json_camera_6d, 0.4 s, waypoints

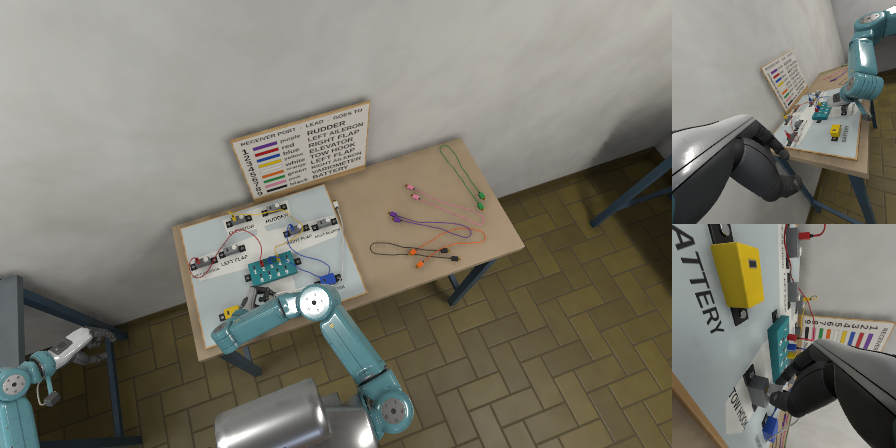R -194 233 1328, 72 6 69, -30 -87 39, 2, tips 15 36 124, 17 61 126, 7 45 63. L -591 318 1095, 32 35 88, -34 91 -23, 16, tips 15 -25 124, 15 -68 125, 7 -44 74. Base. Camera 1356, -2 -43 -90
{"right": {"position": [-0.194, 0.233, 1.328], "rotation": [-0.624, 0.490, 0.609, -0.303, -0.870, 0.390], "gripper": 0.002, "thumb": [0.015, 0.036, 0.124], "index": [0.017, 0.061, 0.126], "middle": [0.007, 0.045, 0.063]}, "left": {"position": [-0.591, 0.318, 1.095], "rotation": [0.882, 0.228, -0.413, -0.344, 0.909, -0.234], "gripper": 0.016, "thumb": [0.015, -0.025, 0.124], "index": [0.015, -0.068, 0.125], "middle": [0.007, -0.044, 0.074]}, "base": [0.000, 0.000, 0.000]}

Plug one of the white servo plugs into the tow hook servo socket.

{"right": {"position": [-0.192, 0.237, 1.332], "rotation": [-0.650, 0.402, 0.645, -0.202, -0.909, 0.363], "gripper": 0.000, "thumb": [0.020, 0.054, 0.117], "index": [0.019, 0.040, 0.118], "middle": [0.006, 0.045, 0.063]}, "left": {"position": [-0.591, 0.318, 1.095], "rotation": [0.882, 0.227, -0.414, -0.344, 0.909, -0.235], "gripper": 0.015, "thumb": [0.015, -0.026, 0.124], "index": [0.015, -0.068, 0.125], "middle": [0.007, -0.043, 0.074]}, "base": [0.000, 0.000, 0.000]}
